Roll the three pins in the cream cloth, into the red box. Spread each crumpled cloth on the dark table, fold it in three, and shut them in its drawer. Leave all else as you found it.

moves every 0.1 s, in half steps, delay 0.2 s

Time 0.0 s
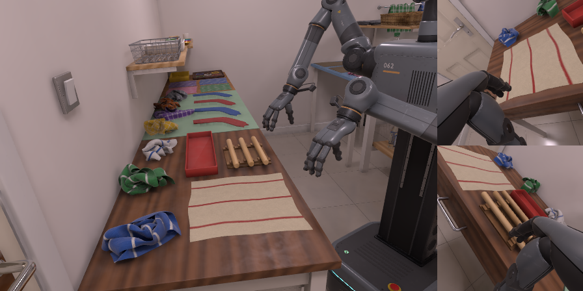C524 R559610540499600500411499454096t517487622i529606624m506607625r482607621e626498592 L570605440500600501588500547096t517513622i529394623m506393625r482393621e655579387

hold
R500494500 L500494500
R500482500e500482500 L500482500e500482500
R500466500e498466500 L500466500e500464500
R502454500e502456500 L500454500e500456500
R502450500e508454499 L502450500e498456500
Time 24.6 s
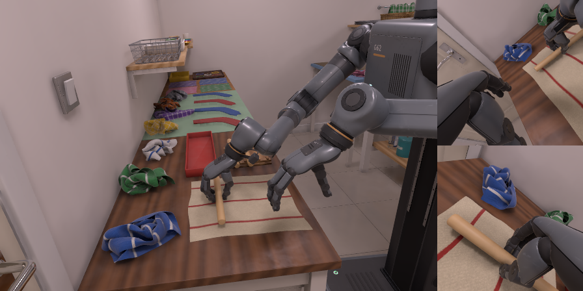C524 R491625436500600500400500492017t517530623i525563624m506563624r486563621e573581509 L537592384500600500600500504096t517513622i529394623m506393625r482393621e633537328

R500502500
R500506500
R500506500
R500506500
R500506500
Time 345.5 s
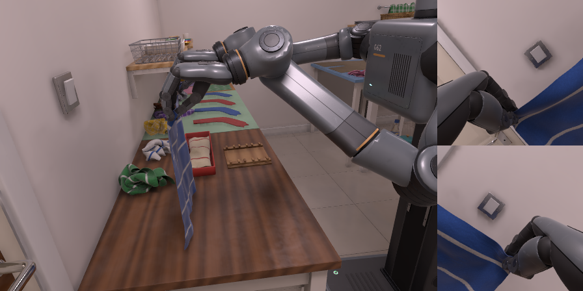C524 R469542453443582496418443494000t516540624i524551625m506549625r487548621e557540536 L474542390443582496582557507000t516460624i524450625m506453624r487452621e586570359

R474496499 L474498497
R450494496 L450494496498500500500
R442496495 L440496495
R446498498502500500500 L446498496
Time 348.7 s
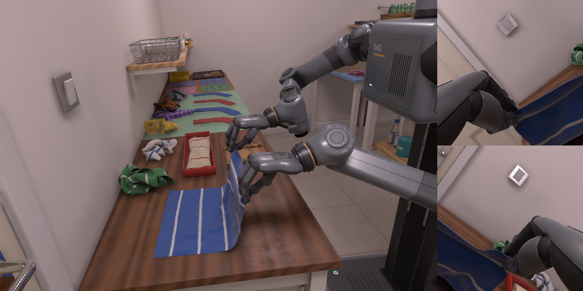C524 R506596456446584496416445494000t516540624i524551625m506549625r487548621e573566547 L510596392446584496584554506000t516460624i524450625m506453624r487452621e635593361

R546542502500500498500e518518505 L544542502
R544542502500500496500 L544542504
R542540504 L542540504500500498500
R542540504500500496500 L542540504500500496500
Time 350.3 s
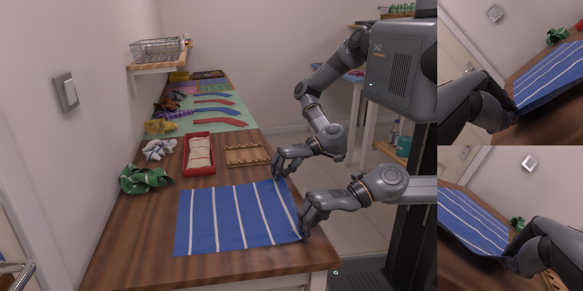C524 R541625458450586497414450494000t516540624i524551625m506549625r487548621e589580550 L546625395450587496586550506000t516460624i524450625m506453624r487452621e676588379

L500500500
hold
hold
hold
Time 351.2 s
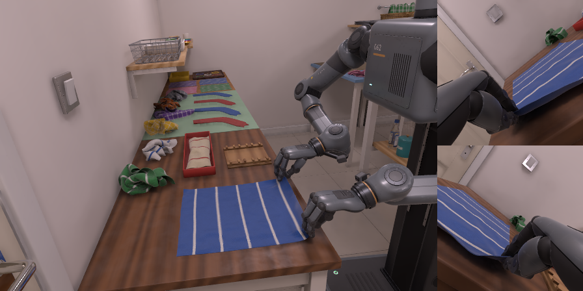C524 R543625458451587496413450494000t516540624i524551625m506549625r487548621e590580550 L548625395450587496586550506000t516460623i524450625m506453624r487452621e679587381

R524492501500500496500t501479501i502519500m500520501 L522494501500500496500t501521501i502482500m500479501r499489499
R524494501502500496500t500486501i501512499r499508499 L522496503500500494500t500513501i501488499r499493498
R520492501502500494500t500495500 L520492503500500492500i500496499m500498499
R514490501500500492500i500501500m500501500 L514490501500500492500i500499500
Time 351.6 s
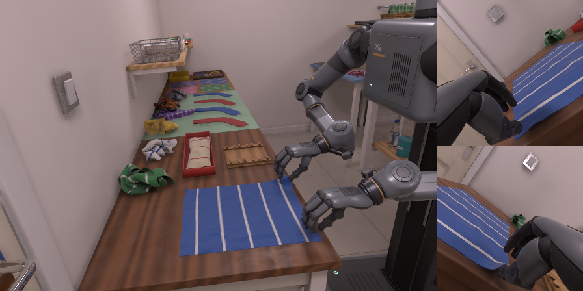C524 R548624459453588497412453494030t517524624i526570625m506570625r485570621e591581551 L553624396452588497587548506030t517476623i526431625m506429625r486432622e683584381

R510486500500500492500t500501500 L508486498500500492500
R506484500500500490500e492494502 L506484500500500490500t500499500
R502478500500500490500i500499500 L504480500502500490500
R500476500500500490500 L502478500502500490500
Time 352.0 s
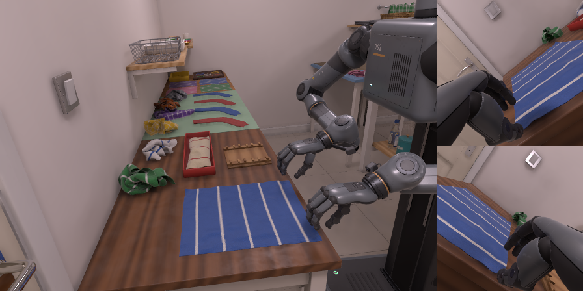C524 R551622459458591497410458493034t517522624i526572625m506572625r485572621e592581552 L556621396457590497590543506034t517479624i526428625m506428624r485429621e684581376

R500478500500502490500 L500476500500500490500e478492459
R498480502500500492500 L500480502500500490500
R498486500500500494500 L500488502500500494500
R500496500
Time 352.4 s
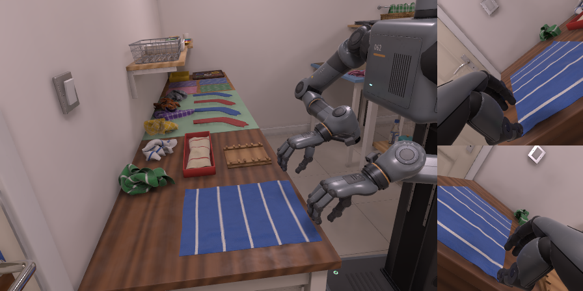C524 R552617459465594498407465494033t517522624i526571625m506572625r485572621e591579552 L556617396464593498593536507033t517478624i526428625m506428624r485429621e680579367

hold
hold
R482496495500500494500 L482494499500500492500
R464490492501500486500 L464490500501500484500
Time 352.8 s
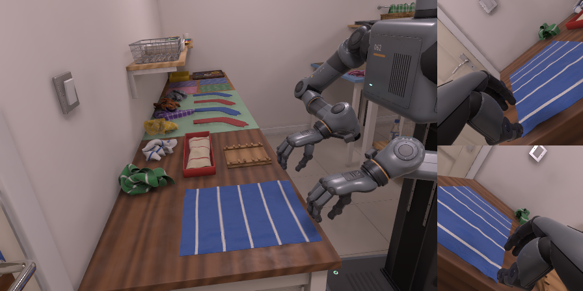C524 R551616459467594498406467493033t517522624i526571625m506572625r485572621e590579552 L556616396466594498594534507033t517478624i526428625m506428624r485429621e679579365

R450490490503500482500 L450488502499500480500
R446492490503500482500e469484487 L446492502499500478500
R442494491501500482500e466480488 L444494501501500480500
R440498493501500482500 L442498497501500482500
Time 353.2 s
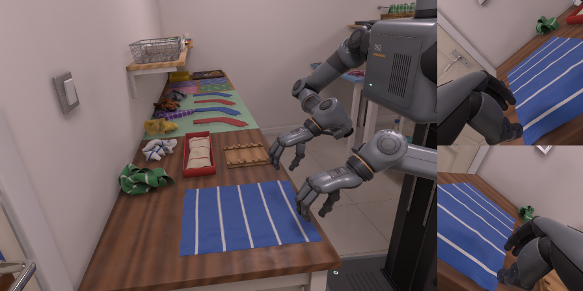C524 R544614457476597499403476493033t517522624i526571625m506572625r485572621e587578551 L548614396477597498597524507033t517478624i526428625m506428624r485429621e666583359

R440504495501500482500 L438504495501500482500
R440510495501500484500 L438510495501500484500
R442514497501500486500 L442514495501500486500
R446518498501500488500 L446518496501500488500
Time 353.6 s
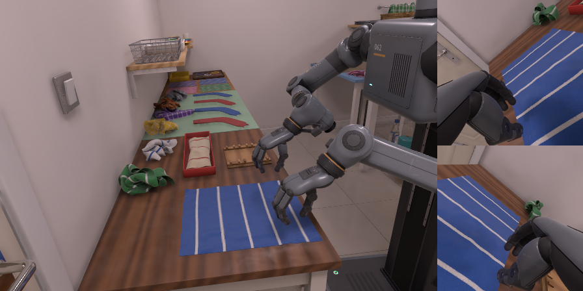C524 R532615456490600500401490493033t517522624i526571625m506572625r485572621e581575547 L536615396491600499599509507033t517478624i526428625m506428624r485429621e645589356

R454520498500500492500e481490485 L454520496500500492500e446500502
R462520498500500494500 L462520496500500494500
R478512497 L478512497
hold
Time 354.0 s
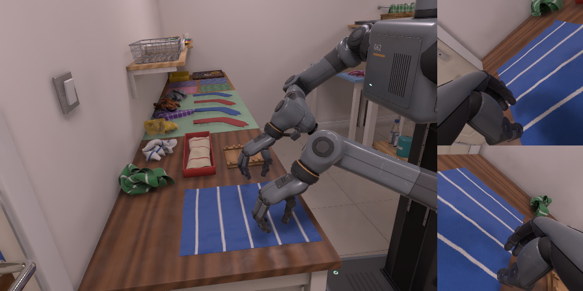C524 R522618455498600500400498493033t517522624i526571625m506572625r485572621e577573544 L526618395499600500600501507033t517478624i526428625m506428624r485429621e630590357

L502498500500500500500
hold
hold
R502510502500500498500 L500510500
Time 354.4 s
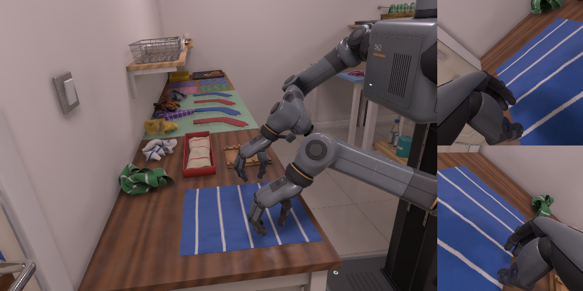C524 R519620455499600500400499493033t517522624i526571625m506572625r485572621e576573543 L524620395500600500600500507033t517478624i526428625m506428624r485429621e627590357

R504520504 L502520500
R508526504 L504526498
R508526504 L504528498
R506524504500500498500 L504528498
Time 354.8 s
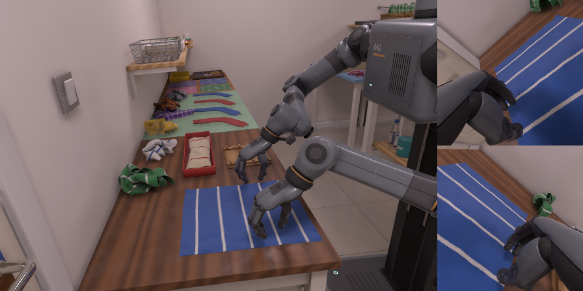C524 R520623455500600500400500493033t517522624i526571625m506572625r485572621e576573543 L524622395500600500600500507033t517478624i526428625m506428624r485429621e628590357

R506522504 L502524498
hold
R502504500
L502500502
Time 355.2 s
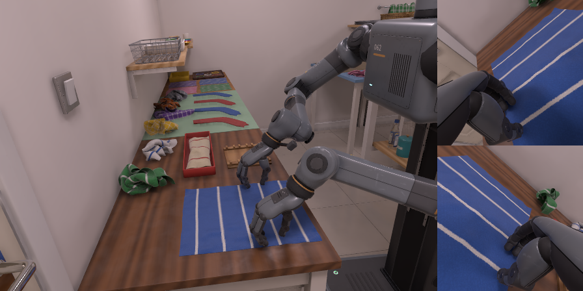C524 R521628456501600500400501493033t517522624i526571625m506572625r485572621e578575543 L524628394500600500600500507033t517478624i526428625m506428624r485429621e630591358

hold
hold
R500502500 L500502500
R500506500 L500504500
R500508500 L500506500
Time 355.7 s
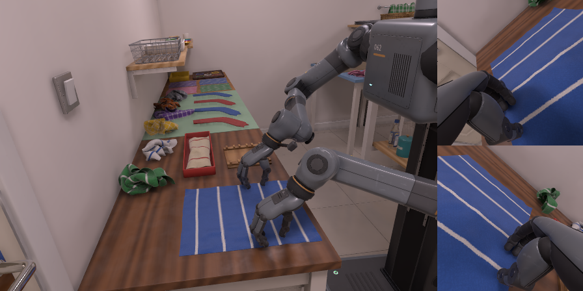C524 R521628456501600500400501493033t517522624i526571625m506572625r485572621e578575543 L524628394500600500600500507033t517478624i526428625m506428624r485429621e630591358

R500506500 L500506500
R500508500 L500506500
Ri500501500 L500508500
L500510500
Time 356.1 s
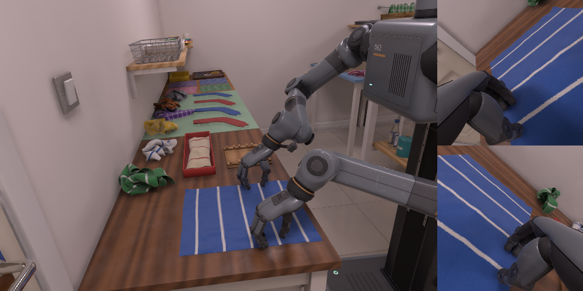C524 R521629456501600500400501493033t517522624i526571625m506572624r485572621e578575543 L524629395500600500600500507033t517478624i526428625m506428624r485429621e630591358

L500510500500500500500
R500508500
R500510500i500501500 Lm500500501
Rt499499500 L498508498
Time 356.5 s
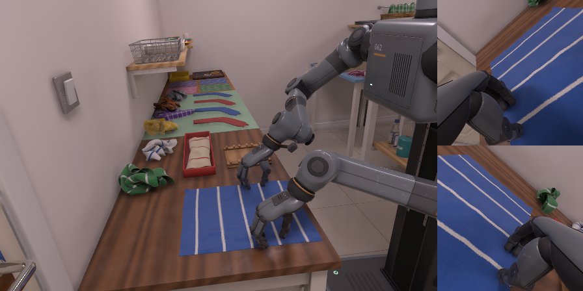C524 R521629456501600500400501493033t517522624i526571625m506572624r485572621e578576543 L524629395499600500600501507033t517478624i526429625m506428624r485429621e631591359

hold
R500508500i500501500
hold
Rm500500501
hold
Rt500502500i500499500m500498500r500497500 Lt500497500i500502500m500503500r500502500
Rt500505500i500496500m500495500r500495500 Lt500495500i500505500m500505500r500504500
Rr500495500 Lm500505500r500504500
R500510502t500505500i500496500m500496500r500495500 Lt500495500i500505500m500505500r500504500
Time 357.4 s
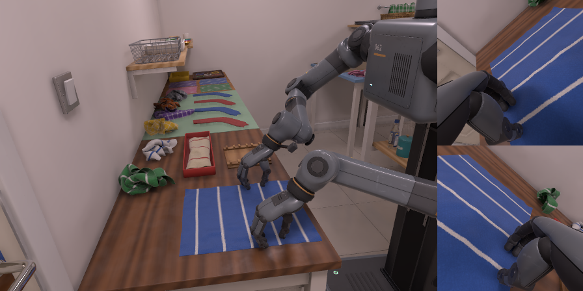C524 R521629456500600500400500493033t517522623i526571624m506571624r485571621e578576543 L524629395499600500600501507032t517478624i526429625m506430625r485429621e631591359

Rt500505500i500496500m500496500r500495500 Lt500495500i500505500m500505500r500504500
R500508502i500496500m500496500r500495500 Lt500495500i500505500m500505500r500504500
Rt501505500i500496500m500496500r500495500 Lt500494500i500505500m500505500r500504500
Rt501506500i500496500m500496500r500495500 L500508498t501493500i500505500m500505500r500504500
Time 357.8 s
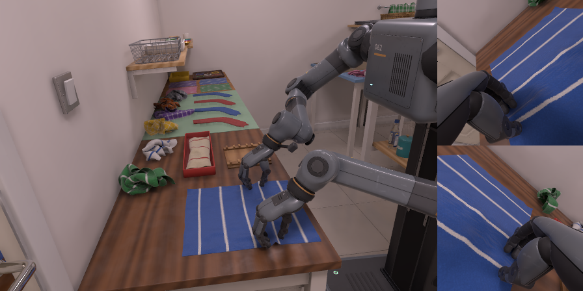C524 R521629456501600500400501493024t516526624i525567624m506565624r486564621e578576543 L524629395499600500600501507022t516474624i525435625m506436625r486434621e631591359

Ri500496500m500496500r500495500 Lt501492499i500505500m500505500r500504500
Rt500506499i500495500m500496500r500495500 L498508498t501492499i499505500m500505500r500504500
Rt500507499i500495500m500496500r500495500 Lt500493499i499506500m500505500r500504500
Ri500495500m500496500r500495500 Lt500495500i499506500m500505500r500504500
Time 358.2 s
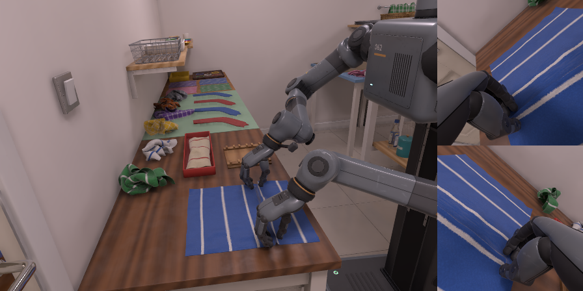C524 R522629456501600500400501493014t516530624i525561625m506560624r487557621e578576543 L525629395500600500600500507009t517468624i524442625m506443625r486440621e631591358

Rt501505500i500495500m500496500r500495500 Lt500496500i499506500m500505500r500504500
Rt500504500i500495500m500496500r500494500 Lt500495500i499506499m500505500r500504500
Rt500504500i499494500m500495500 Lt500493499m500505499r500504500
R500510502t500505500i499494499m500495500 Lt501491498i499506498m500503499r501507500
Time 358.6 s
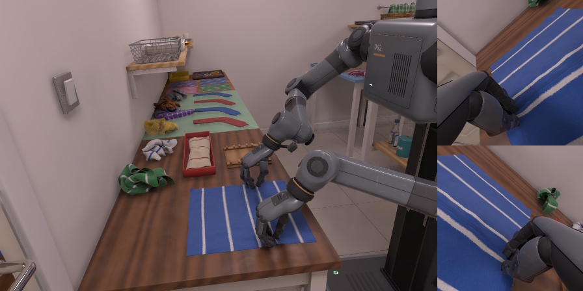C524 R521629456501600500400501493003t517536623i524556625m506556624r487552621e578576543 L524629395499600500600501507001t517464624i524447626m506448625r487444621e631591358

R500510502t500506500i499494499m500495500 Lt502481493i499512495m500506496
Rt500503499i500497499m500499500 Lt504472488i499518492m500509495
R500510502t501513495i499490496m500496498 Lt504470487i498519492m500510495
Rt503523491i499484494m500493497
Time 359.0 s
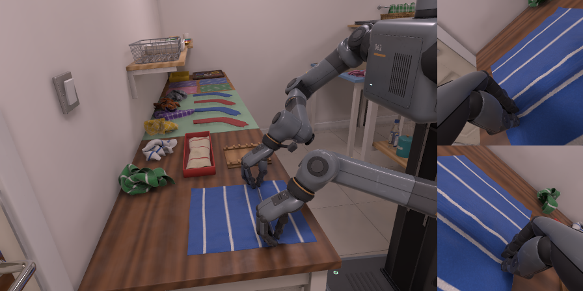C524 R521628456501600500400501493000t516538625i524554626m506551625r487548621e578576543 L524629395499600500600501507000t516464624i524448625m506449625r487452621e631591358

R500508502t504530487i498480492m500491496
hold
hold
hold
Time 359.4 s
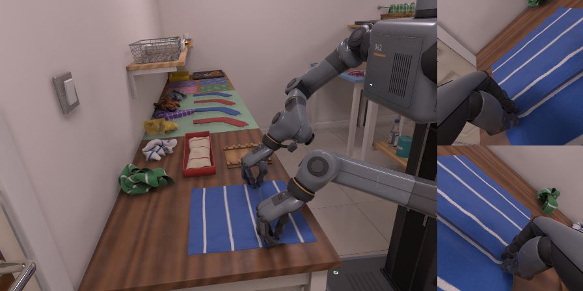C524 R521628456501600500400501493000t516537624i524552625m506551625r487548621e578576543 L524629394499600500600501507000t516464624i524449625m506449625r487452621e631591358

hold
R500510502
hold
L500510500
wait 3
L500508500
R500508502
hold
hold
R500510502
hold
hold
R500494502 L500492498
R498478502 L502476498
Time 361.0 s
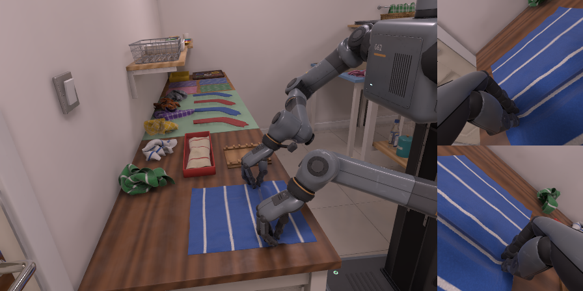C524 R521628456501600500400501493000t516537624i524552625m506550625r487548621e578576543 L524629395499600500600501507000t516464624i524449625m506449625r487452621e631591359

R496462502 L502458498500500498500
R498454502500500502500 L504450498
R500448502 L504444500
R502444500500500502500e488480507 L504444500500500502500
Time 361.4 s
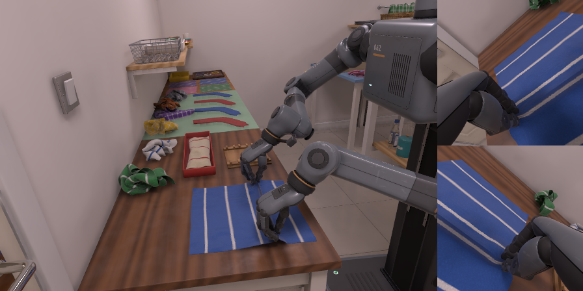C524 R521624456501600500400501493000t516537624i524551625m506550625r487548621e578575544 L525625394500600500600500507000t516464624i524449625m506449625r487452621e630591358

R502442500500500504500 L502440498
R502438500500500504500 L504438500500500502500
R504436502500500504500 L504436500500500504500
R504434502 L504436500500500504500
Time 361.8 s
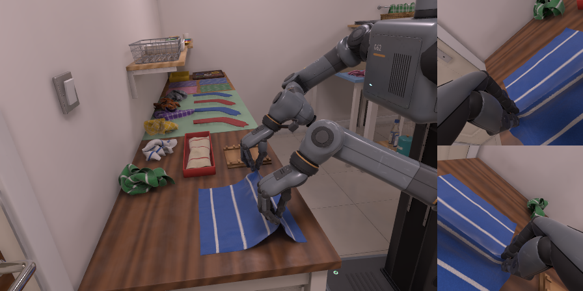C524 R521611456498600500400498493000t516537624i524551625m506550625r487548621e576571545 L525610394499600500600501507000t516464624i524449625m506449625r487452621e628589356

R504434500500500504500 L506436500500500504500
R506434500e484476501 L506434500500500504500
R506434500500500502500 L506436498500500504500
R506436500500500502500 L506438500
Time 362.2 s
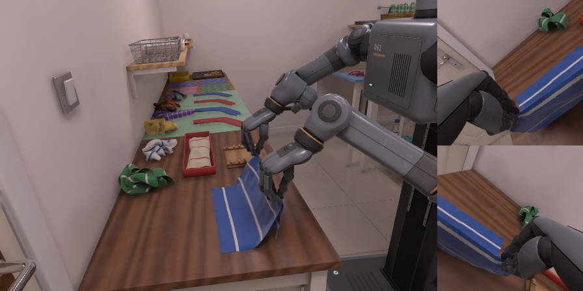C524 R522596456496600499400496493000t516537624i524551625m506550625r487548621e573568545 L526596395496600500600504507000t516464624i524450625m506449625r487452621e624588355

R506440500500500504500 L506440500500500502500e472486491
R506442500 L506442500500500502500
R506446502502500502500 L506446500500500502500
R506452500 L506450500498500502500
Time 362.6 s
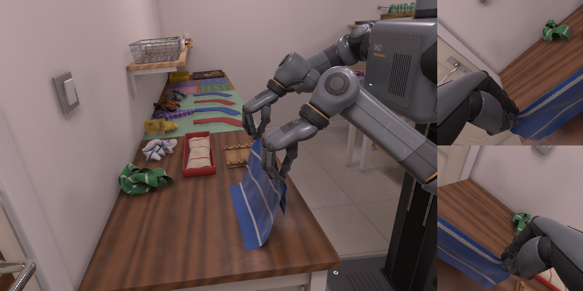C524 R523583456493600499400493493000t516537624i524551625m506550625r487548621e570563545 L528583394494600500600506507000t516464624i524450625m506449625r487452621e619585353

R506456500500500502500 L506454500498500502500
R506462500 L506462500500500502500
R504476500 L504478500
R500492500
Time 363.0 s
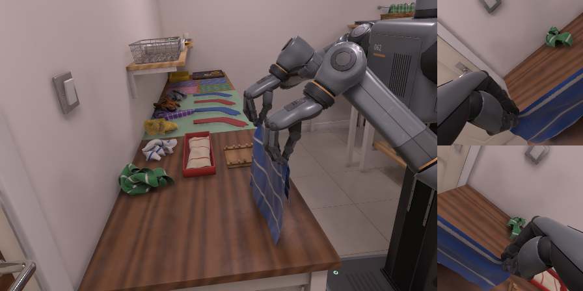C524 R524572457492600499401492493000t515537624i524551625m506550625r487548621e567560543 L529572395492600499599508507000t516464624i524450625m506449625r487452621e613583353

hold
hold
hold
hold
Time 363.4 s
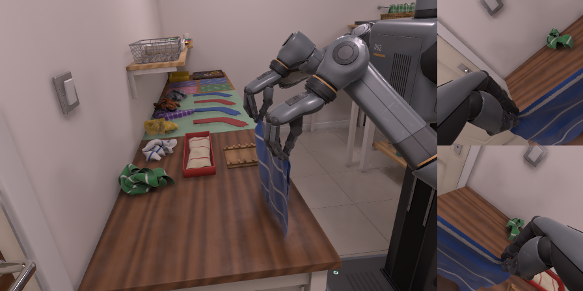C524 R525570456492600500401492493000t515537624i524551625m506550625r487548621e567559542 L529570395492600500599508507000t516464624i524450625m506449625r487452621e611583353

L500500498
hold
hold
L500500500
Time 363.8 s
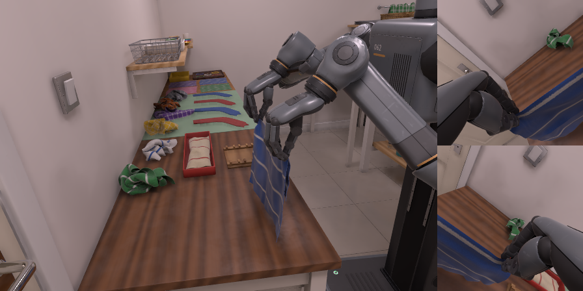C524 R525570457492600500401492493000t515537624i524551625m506550625r487548621e567559542 L529570395492600500599508507000t516464624i524450625m506449625r487452621e612583353

hold
hold
hold
hold
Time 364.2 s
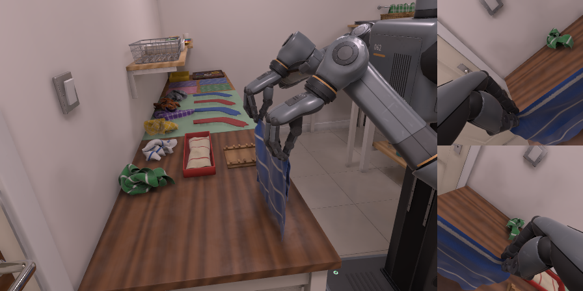C524 R525571457492600500401492493000t515537624i524551625m506550625r487548621e567559542 L529570395492600500599508507000t516464624i524450625m506449625r487452621e612583353

hold
R492506500 L492506500
R482512499500500502500 L482512499
R476516499e500496504 L476516497
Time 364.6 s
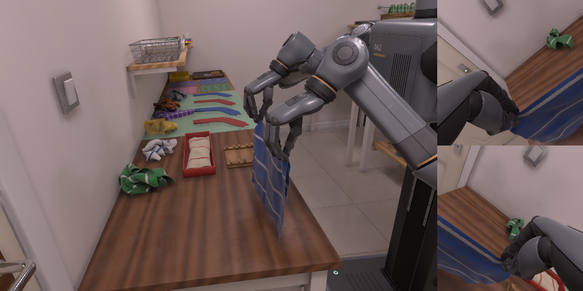C524 R525571457492600500401492493000t515537624i524551625m506550625r487548621e567559542 L529570395492600500599508507000t516464624i524450625m506449625r487452621e611583353

R474518499 L474518497
R474522497 L472522497
R472524497 L472524499500500502500
R472526499 L472526499
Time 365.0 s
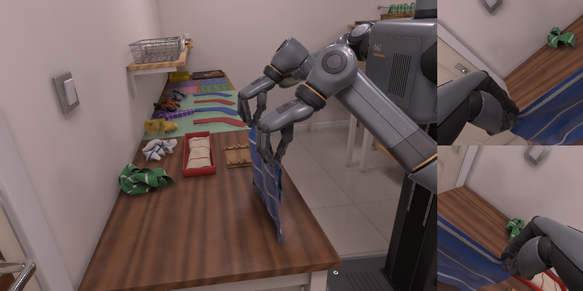C524 R519574456491600500401491493000t515537624i524551625m506550625r487548621e567559543 L524574394492600500599508507000t516464624i524450625m506449625r487452621e611583353

R472528499 L470528497
R470530499 L470530499
R470532499 L470530499
R470532499 L470530497
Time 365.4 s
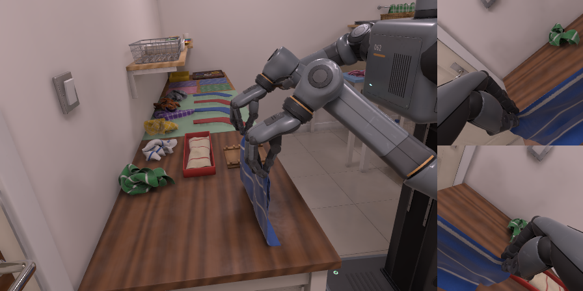C524 R513580455491600500401491493000t515537624i524551625m506550625r487548621e567560542 L517580394492600500599508507000t516464624i524450625m506449625r487452621e610583354

R470530499 L470530497
R468530499 L468530497
R468530499 L468532499
R470530499 L470530499
